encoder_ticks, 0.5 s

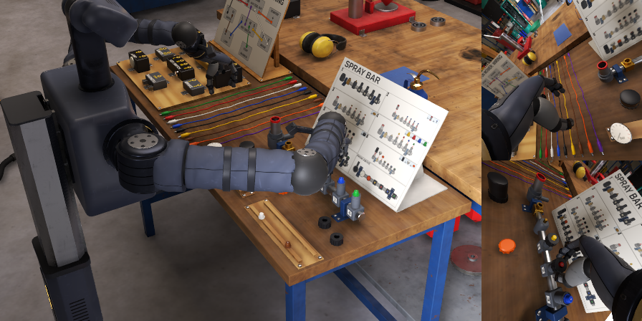R joints 85 33 -99 83 89 -41 -2, 617 -80 954, -1 0 -100, 62 78 -1, 26, tips 14 26 125, 24 67 125, 6 66 125, -10 40 60, -21 40 54. L joints 93 76 -91 124 60 -73 63, 496 327 1062, 0 0 -100, -98 -18 0, 60, tips 15 -9 124, 24 -84 125, 6 -85 126, -10 -40 66, -21 -39 60. Torso joints 741. Base. Camera -232 -1348 1985, 35 76 -55, 89 -45 -5
3021,2428,918,2990,3064,1579,2021,26,14,26,125,24,67,125,6,66,125,-10,40,60,-21,40,54,3110,2914,1016,3461,2725,1217,2767,60,15,-9,124,24,-84,125,6,-85,126,-10,-40,66,-21,-39,60,741,0,0,2048

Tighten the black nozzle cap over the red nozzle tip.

3020,2385,909,3105,2617,1360,2838,11,17,45,119,23,58,123,5,58,122,-10,41,57,-21,41,52,3108,2914,1014,3460,2723,1220,2768,60,15,-9,124,24,-84,125,6,-85,125,-10,-40,66,-22,-39,59,742,0,0,2048
